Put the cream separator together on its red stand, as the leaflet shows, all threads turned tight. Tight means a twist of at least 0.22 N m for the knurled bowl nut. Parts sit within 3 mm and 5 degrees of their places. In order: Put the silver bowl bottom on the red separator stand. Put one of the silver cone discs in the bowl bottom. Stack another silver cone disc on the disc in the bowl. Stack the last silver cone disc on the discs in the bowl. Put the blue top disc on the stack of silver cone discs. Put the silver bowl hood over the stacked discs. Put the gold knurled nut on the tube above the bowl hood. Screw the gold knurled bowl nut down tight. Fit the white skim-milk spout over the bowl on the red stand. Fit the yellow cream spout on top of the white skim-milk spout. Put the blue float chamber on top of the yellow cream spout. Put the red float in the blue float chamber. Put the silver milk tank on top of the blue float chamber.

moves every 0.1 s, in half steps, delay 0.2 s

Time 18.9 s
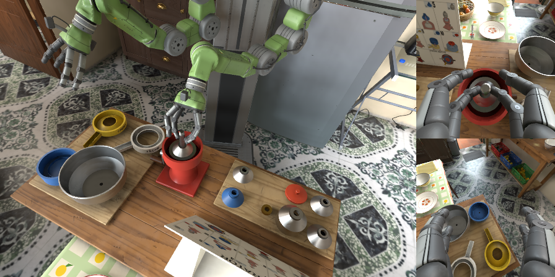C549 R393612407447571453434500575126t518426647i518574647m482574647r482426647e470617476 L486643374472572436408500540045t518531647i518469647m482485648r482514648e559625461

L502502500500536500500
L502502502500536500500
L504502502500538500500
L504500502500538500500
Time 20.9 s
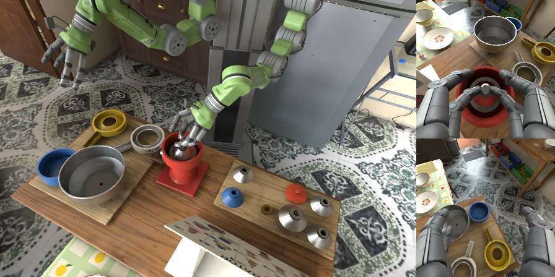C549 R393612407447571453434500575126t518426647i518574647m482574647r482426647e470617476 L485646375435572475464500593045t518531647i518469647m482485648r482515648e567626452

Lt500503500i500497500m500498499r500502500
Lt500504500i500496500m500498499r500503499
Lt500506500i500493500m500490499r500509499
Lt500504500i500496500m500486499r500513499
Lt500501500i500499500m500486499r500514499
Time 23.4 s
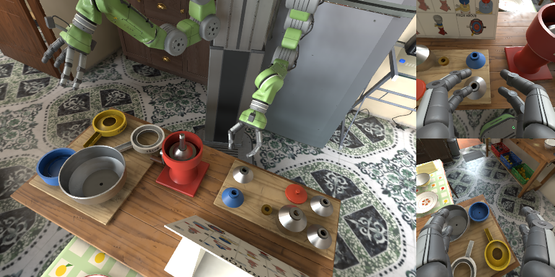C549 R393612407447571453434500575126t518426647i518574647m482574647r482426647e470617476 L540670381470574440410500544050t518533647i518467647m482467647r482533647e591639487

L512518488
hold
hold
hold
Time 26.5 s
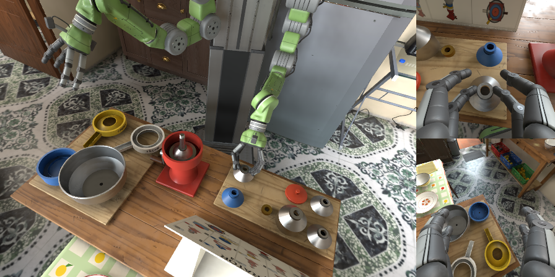C549 R393612407447571453434500575126t518426647i518574647m482574647r482426647e471616476 L544684374478574437406501534050t518533647i518467647m482478649r482521648e589641484

L456400500500516500500
L450398500500516500500
L446400500502516500500
L442404501502516500500
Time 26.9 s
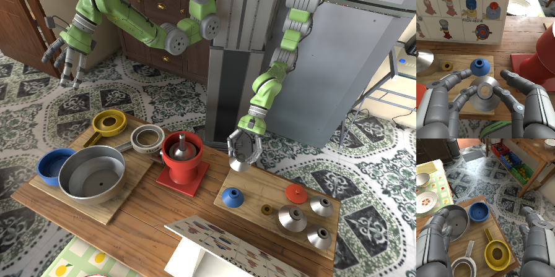C549 R393612407447571453434500575126t518426647i518574647m482574647r482426647e471616476 L536665374471574439410500543050t518533647i518467647m482478649r482521648e587636480

L438406503500516500500
L434412503500514500500
L426418503500516500500
L416428503500516502500
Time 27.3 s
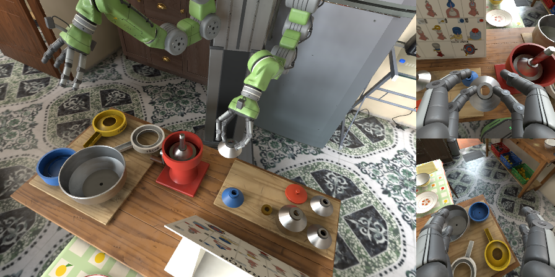C549 R393612407447571453434500575126t518426647i518574647m482574647r482426647e471616476 L524644374465574443415501553050t518533647i518467647m482478649r482521648e581629470

L410440503500516502500
L402460503500516500500
L400482503500516500500
L412502503500514502500
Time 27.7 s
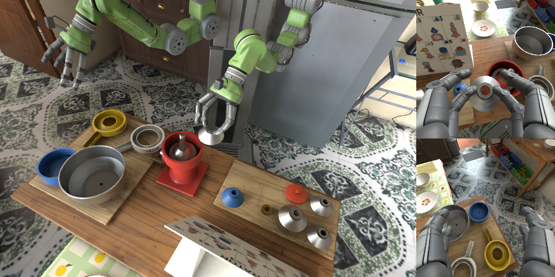C549 R393612407447571453434500575126t518426647i518574647m482574647r482426647e471616476 L505629374458574448422500563050t518533647i518467647m482478649r482521648e571620461

L434514503498510502500
L466512502
L492504502500502502500
L504500502
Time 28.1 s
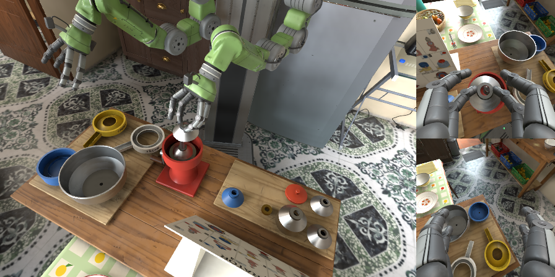C549 R393612407447571453434500575126t518426647i518574647m482574647r482426647e471616476 L486628374454575452428501570050t518533647i518467647m482478649r482521648e562616456

hold
hold
hold
L502518502496500502500
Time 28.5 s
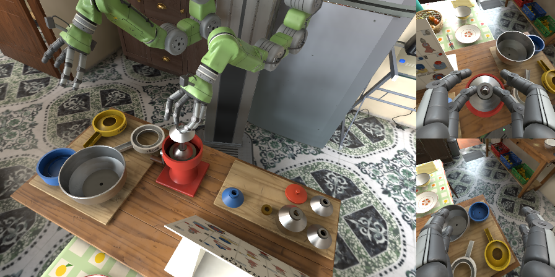C549 R393612407447571453434500575126t518426647i518574647m482574647r482426647e471616476 L485629374453575453429500570050t518533647i518467647m482478649r482521648e561616455

L504536502494500504500
L504548504496500504500
L504550502
L502552502
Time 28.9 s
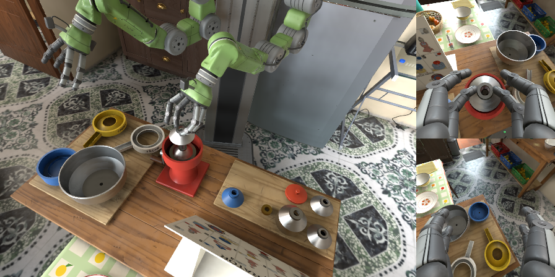C549 R393612407447571453434500575126t518426647i518574647m482574647r482426647e471616476 L485633374452573451429501570050t518533647i518467647m482478649r482521648e563619457

L502554502
L502552502
L502550502
L502538502
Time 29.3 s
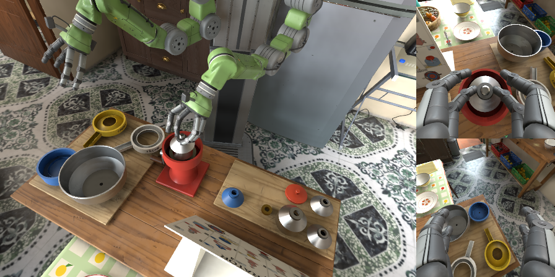C549 R393612407447571453434500575126t518426647i518574647m482574647r482426647e471616476 L485644374452572451429500570050t518533647i518467647m482478649r482521648e565624459

L504526502
L504510502
hold
hold
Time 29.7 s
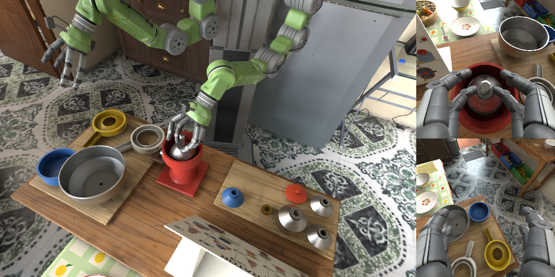C549 R393612407447571453434500575126t518426647i518574647m482574647r482426647e471616476 L485653374451572451429500570050t518533647i518467647m482478649r482521648e566627460

L502500502m500505499r500495499
Lm500501500r500500501
Lt500501500i500499500m500499500r500501500
L502496502t500502500i500498500m500498500r500502500
L502474502t500503500i500497500m500497499r500502499
L502448500500498500500t500504500i500496500m500497499r500503499
L504424500500492502500m500495499r500506499
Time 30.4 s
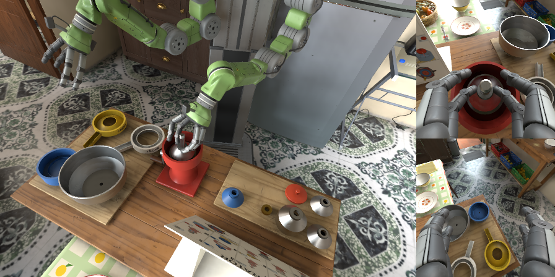C549 R393612407447571453434500575126t518426647i518574647m482574647r482426647e471616476 L485653374452572451429500570052t518534647i518466647m482476649r482522649e566627461

L510412500500484500500t500501500i500499500m500492499r500510499
L526402492500478500500t500498500i500502500m500492499r500509499
L544404484500476500500t500496500i500504500m500495499r500505499
L566422473500476500500t500496500m500498499
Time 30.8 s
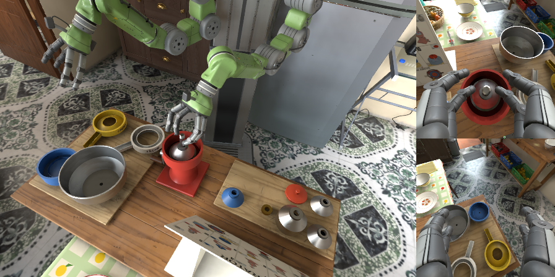C549 R393612407447571453434500575126t518426647i518574647m482574647r482426647e471616476 L486639374454572448425500566058t518538647i518463647m482471648r482528648e564622459

L584444463500476498500
L598470457502476498500
L604490455502474500500
L604508457500474500500
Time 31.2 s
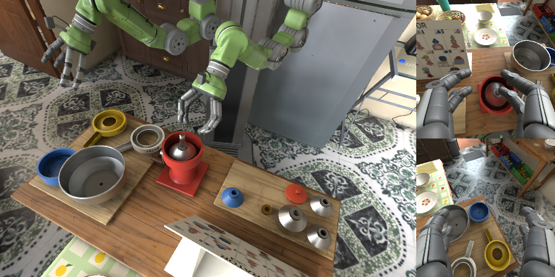C549 R393612407447571453434500575126t518426647i518574647m482574647r482426647e471616476 L499623368464572441415500552051t518534647i518466647m482467647r482533647e565615457

L602518457500474500500
L600528457500476498500
L598534457500476498500
L596540457500474500500
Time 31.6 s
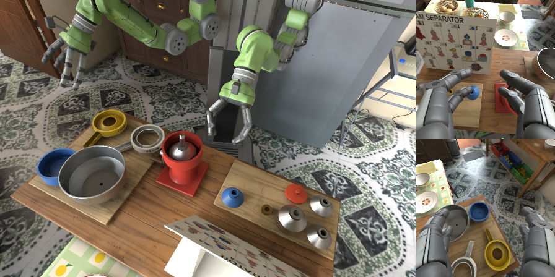C549 R393612407447571453434500575126t518426647i518574647m482574647r482426647e471616476 L521624358475573436407499535051t518533647i518466647m482467647r482533647e571616456

L596542459500474500500
L594546461500476498500
L592548461500476498500
L592550459498474500500
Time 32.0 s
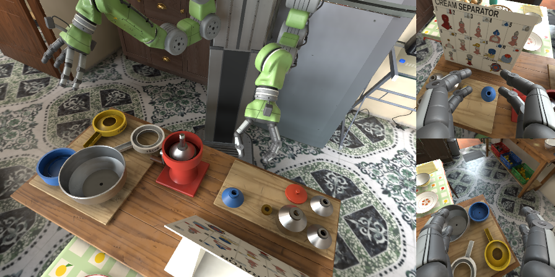C549 R393612407447571453434500575126t518426647i518574647m482574647r482426647e471616476 L541632348487573433402499518051t518533647i518466647m482467647r482533647e577619454

L590552459498474500500
L590556461500474500500
L588556461500476500500
L586560461500476500500
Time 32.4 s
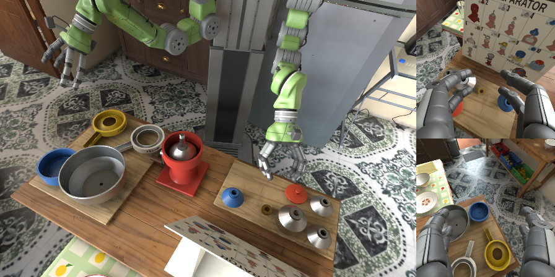C549 R393612407447571453434500575126t518426647i518574647m482574647r482426647e471616476 L561643339500574432400500500051t518533647i518466647m482467647r482533647e581622452

L586560461500476500500
L584560461500474500500
L582562461498474500500
L582566461498476498500
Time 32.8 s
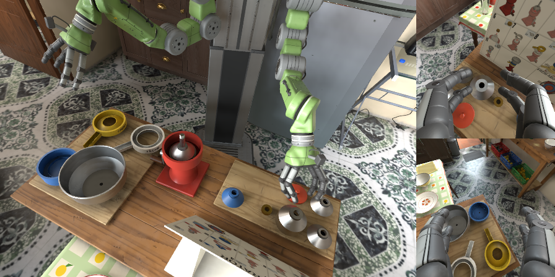C549 R393612407447571453434500575126t518426647i518574647m482574647r482426647e471616476 L580656331512574434402500482051t518533647i518466647m482467647r482533647e584624447

L578566463500476498500
L562560469500480500500
L544548478498484500500
L524526488498490500500
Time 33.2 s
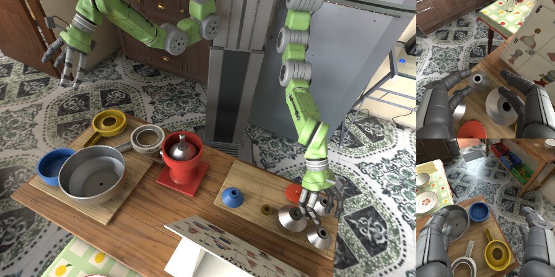C549 R393612407447571453434500575126t518426647i518574647m482574647r482426647e471616476 L597670322524574438407500464051t518533647i518467647m482467647r482533647e588625438

L508506498
hold
hold
hold
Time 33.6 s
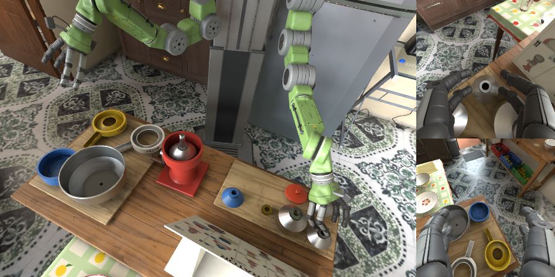C549 R393612407447571453434500575126t518426647i518574647m482574647r482426647e471616476 L604677319529574439410500457051t518533647i518467647m482467647r482533647e589624434

hold
L500500500
hold
L500498500
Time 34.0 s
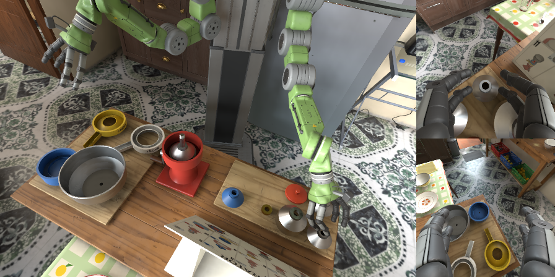C549 R393612407447571453434500575126t518426647i518574647m482574647r482426647e471616476 L603677319529574439410500457051t518533647i518467647m482467647r482533647e589624434

hold
L500498502
hold
L502510500
L508532494
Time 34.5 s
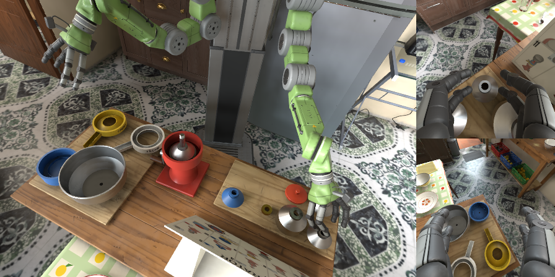C549 R393612407447571453434500575126t518426647i518574647m482574647r482426647e471616476 L603677319529574439410500457051t518533647i518467647m482467647r482533647e589624434

L510548490
L510550488
L506536490
L504516496
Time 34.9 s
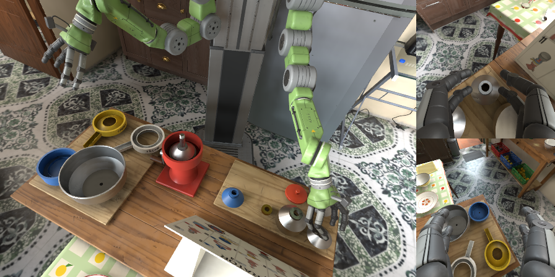C549 R393612407447571453434500575126t518426647i518574647m482574647r482426647e471616476 L604683317529574439410500457051t518533647i518467647m482467647r482533647e589624432

hold
hold
hold
hold
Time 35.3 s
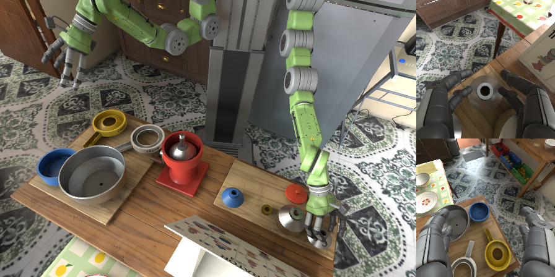C549 R393612407447571453434500575126t518426647i518574647m482574647r482426647e471616476 L605688315529574439410500457051t518533647i518467647m482467647r482533647e589624429

Lm500509500r500491500
Lm500507502r500493502
Lm500507502r500493502
Lm500508501r500492501
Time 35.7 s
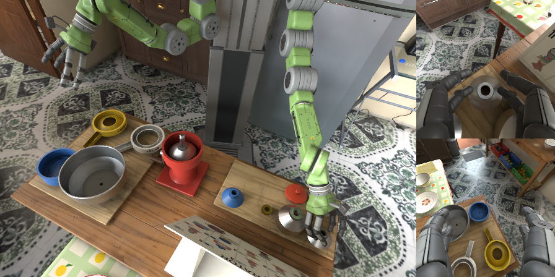C549 R393612407447571453434500575126t518426647i518574647m482574647r482426647e471616476 L605688315529574439410500457051t518533647i518467647m482471647r482529647e589624429

Lm500510499r500490499
Lm500511498r500489498
Lm500511498r500488498
Lm500512497r500488497
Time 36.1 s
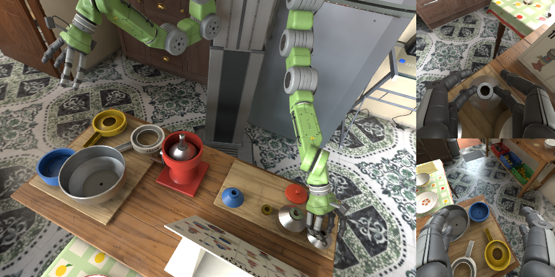C549 R393612407447571453434500575126t518426647i518574647m482574647r482426647e471616476 L605688315529574439410500457050t518533647i518467647m482478649r482522649e589624429

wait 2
L502484504502502500500
L500460504
L498432502500508500500
L494414506500514500500
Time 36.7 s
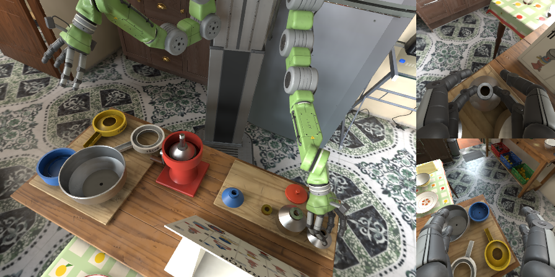C549 R393612407447571453434500575126t518426647i518574647m482574647r482426647e471616476 L605687315529574439410500457050t518533647i518467647m482478649r482521649e589624429

L484402512500516500500
L472396516500518500500
L458398522500518500500
L448406528500518502500
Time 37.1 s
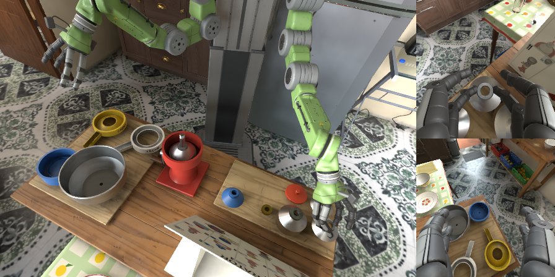C549 R393612407447571453434500575126t518426647i518574647m482574647r482426647e471616476 L603670317523574437406500465050t518533647i518467647m482479649r482521649e590622433

L436416535500520502500
L426424537500520500500
L418434541500520500500
L414444545502520500500
